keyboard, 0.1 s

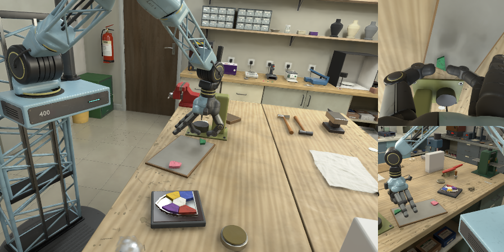R 96 453 981, 0 100 0, -99 0 17, 23, tips 0 -24 158, 30 119 162, 0 22 160, -30 123 158. Camera 509, 3 39 92, 100 -7 0

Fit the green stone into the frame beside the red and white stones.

> f4 w1 q1 index 0 1 -1
